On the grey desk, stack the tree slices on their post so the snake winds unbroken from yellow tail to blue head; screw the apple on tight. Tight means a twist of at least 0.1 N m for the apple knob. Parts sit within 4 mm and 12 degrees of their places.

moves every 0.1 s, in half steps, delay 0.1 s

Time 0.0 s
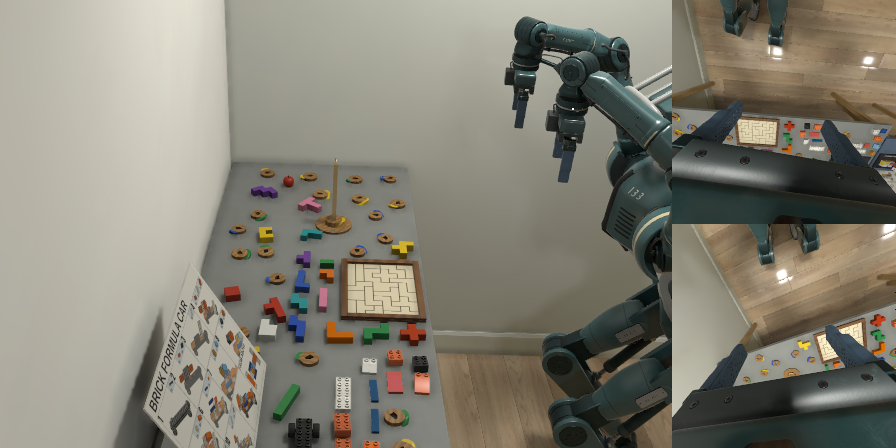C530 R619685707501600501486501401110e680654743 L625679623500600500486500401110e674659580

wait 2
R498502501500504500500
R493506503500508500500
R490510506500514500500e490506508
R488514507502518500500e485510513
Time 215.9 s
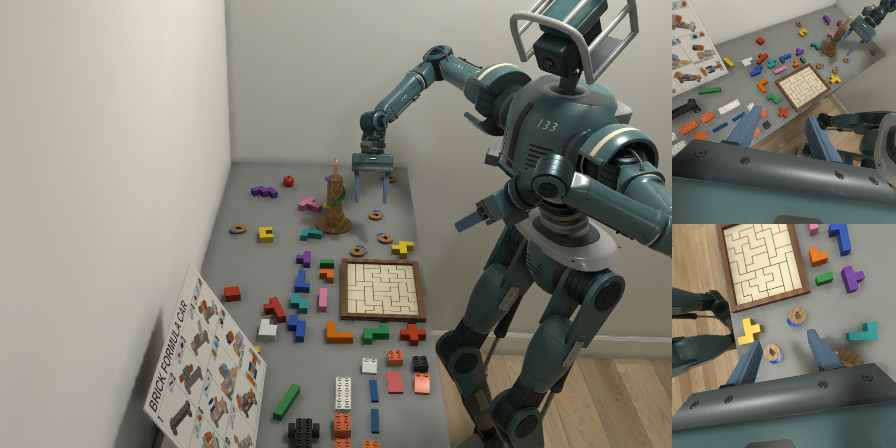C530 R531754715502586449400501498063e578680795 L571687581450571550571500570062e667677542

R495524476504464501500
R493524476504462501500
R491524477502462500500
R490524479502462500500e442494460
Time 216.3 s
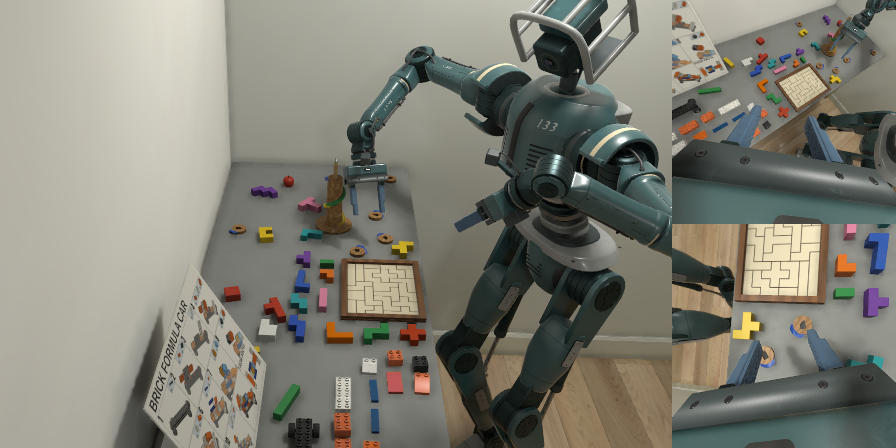C530 R530759709516587454405501470063e564679788 L571687581450571550571500570062e667677542

R490524479503464503500
R490522481503464503500
R491524484502464500500
R489524485501462502500
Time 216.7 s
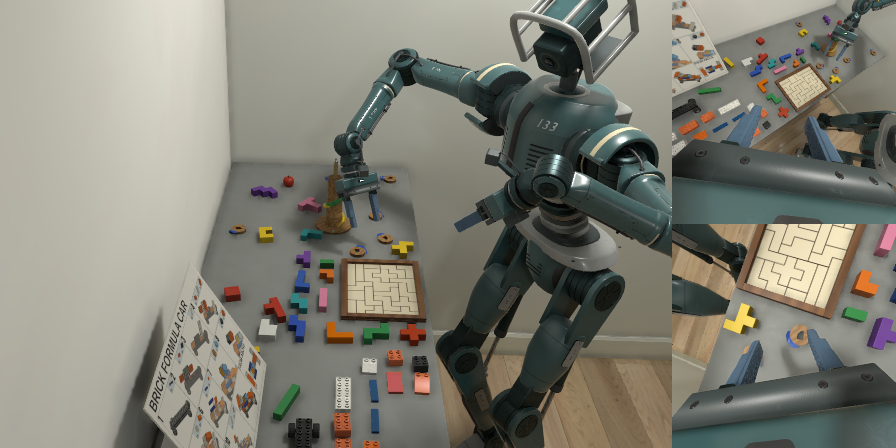C530 R528765705527588462417501444063e552679778 L571687580450571550571500570062e667677542

R489524487501462502500
R492524490501464502500
R492524490501464502500
R493522494501470502500
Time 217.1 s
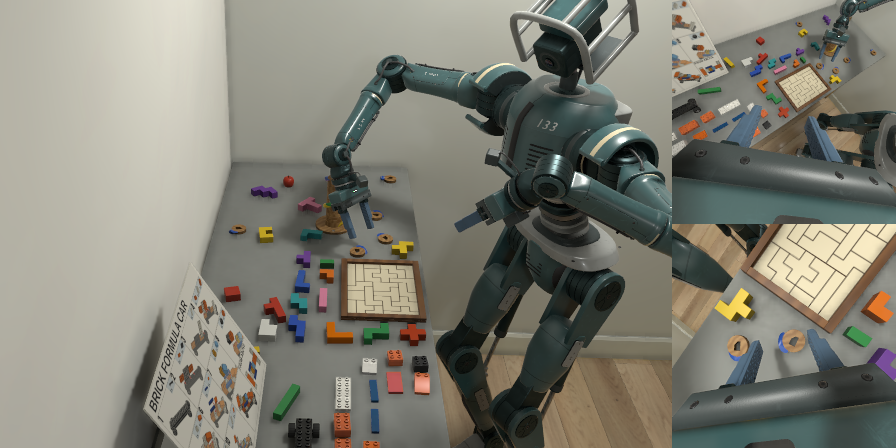C530 R526770702536589472437501423063e544681769 L571688580450571550571500570062e667677542

R497518497501480502500
R500510500501490502500
hold
hold
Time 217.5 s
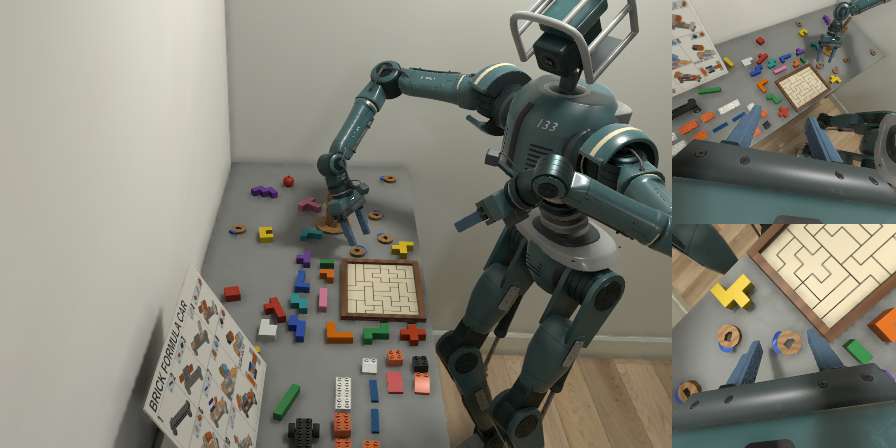C530 R525774701539590479450501413063e541683763 L571687580450571550571500570062e667677542

hold
R500520502e494502490
R500540502
R498544500
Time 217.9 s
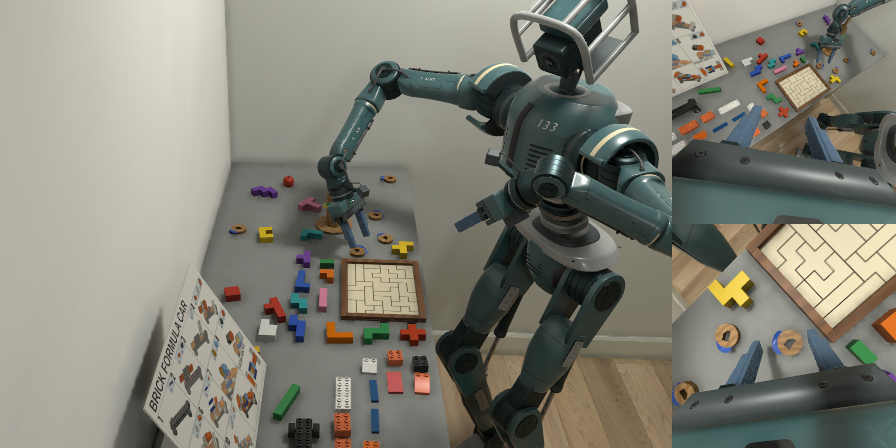C530 R525777701539590479450501413063e540683763 L571688581450571550571500570062e667677542

R500538498
R500522500
R500510500
hold
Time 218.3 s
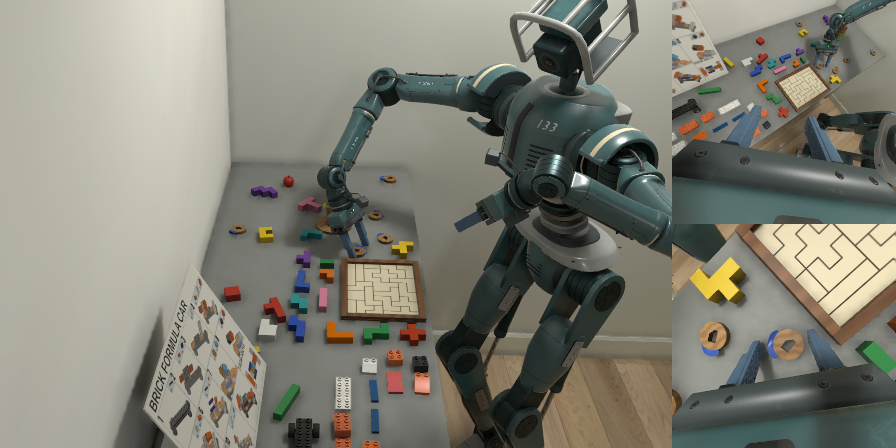C530 R525783701539590479450501413063e539686760 L571687580450571550571500570062e667677542

hold
R500500500500500500479
hold
hold
hold
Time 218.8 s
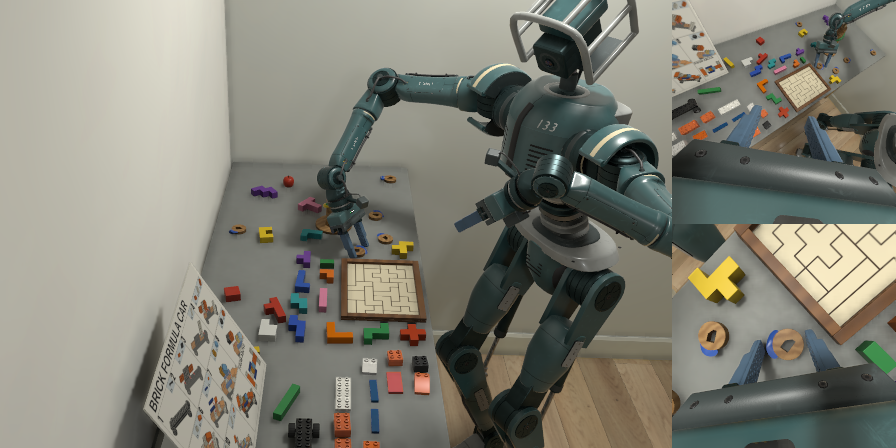C530 R525783701539590479450501413053e539686760 L571687581450571550571500570062e667677542

hold
hold
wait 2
R500482500500508500490
R500464500500518500500
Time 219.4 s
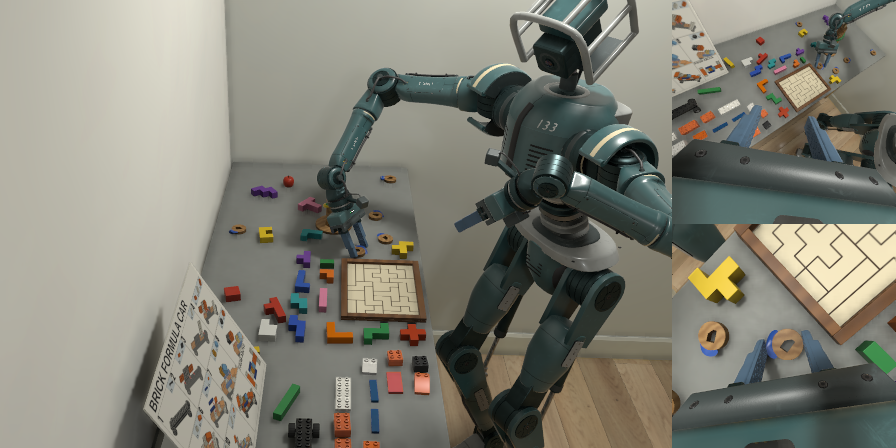C530 R525783701539590478450501414049e539686760 L571688580450571550571500570062e667677542

R498454500500528500500
R496450499500534500500
R496452501500536500500
R495458503500538500500
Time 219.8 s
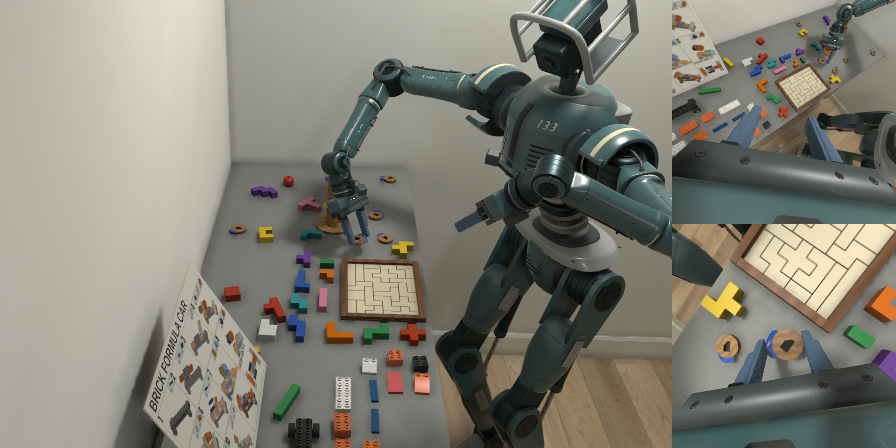C530 R525773701532590471432501427048e543682767 L571687580450571550571500570062e667677542

R493464503500538500500
R491466502500538500500
R493470504500538498500
R493470504498538500500e524488528
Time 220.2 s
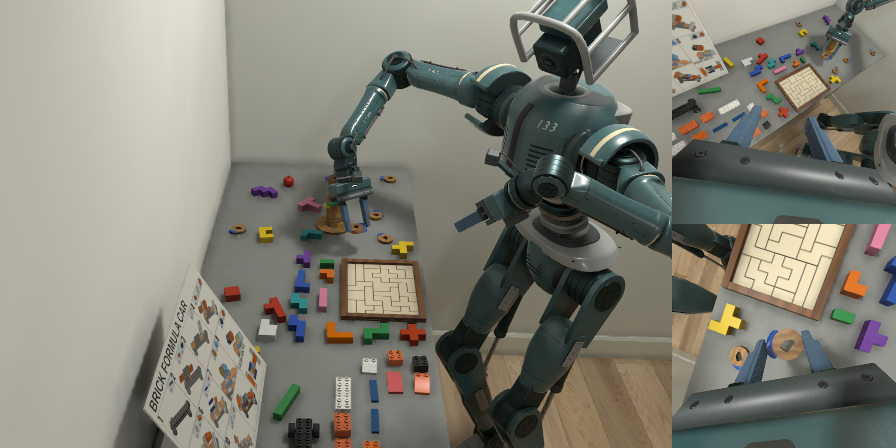C530 R523765702522590463414501449048e549679774 L571687580450571550571500570062e667677542

R492472506498538500500
R490474506500538500500
R490476508500538500500
R490476508500538500500
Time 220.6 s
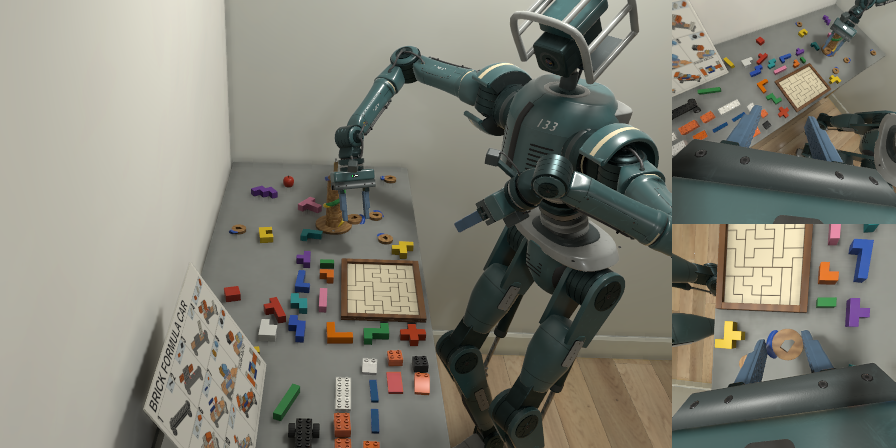C530 R521759703511590458403501476048e555677780 L571687580450571550571500570062e667677542

R490478508500540500500
R490480508500538500500
R490478510500538500500
R490480510500538500500
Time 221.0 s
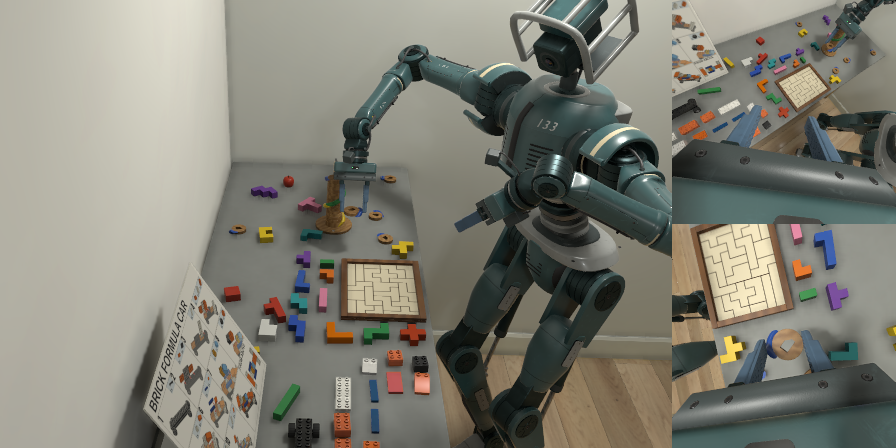C530 R519754705498590457400500506048e560677785 L571688580450571550571500570062e667677542

R491482510500538498500
R491482512500538500500
R491480512500538500500
R491482512500538500500
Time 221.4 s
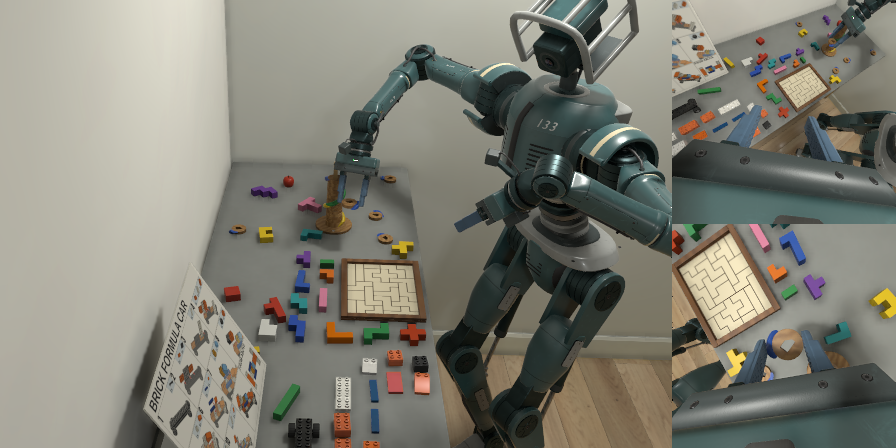C530 R517750707485590459406500534048e565678788 L571687580450571550571500570062e667677542

R491484514500540500500
R493484515500540500500
R493482515500538500500
R493484515500538498500
